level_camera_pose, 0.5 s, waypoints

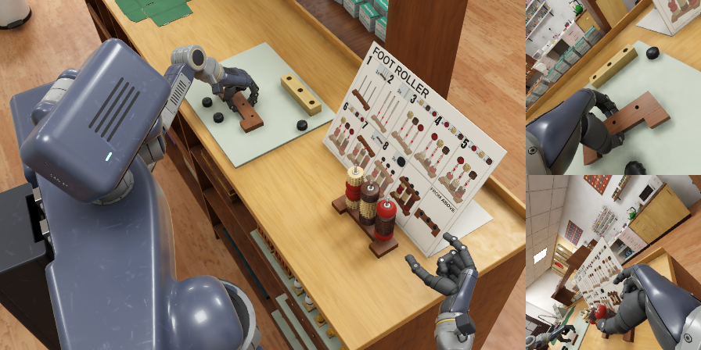R 226 950 555, -49 0 87, 87 0 49, 50, tips 15 3 124, 15 91 125, 6 44 75, -10 40 66, -21 39 60. L -166 1097 1136, 0 100 0, -89 0 -46, 32, tips 15 -24 124, 24 -71 125, 6 -71 125, -10 -40 61, -21 -40 55. Base. Camera 1972, -8 78 62, 100 10 0
R557738389451500587587500549050t500500500i500500500m500500500r500500500l500500500 L458774534500600500411500454032t500500500i500500500m500500500r500500500l500500500 B500500500

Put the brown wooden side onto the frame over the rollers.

R556737389450500587587500550050r500500499l501500499 L463759527501600499411500454017t502475493i499513497m500513496r500499496l500500497
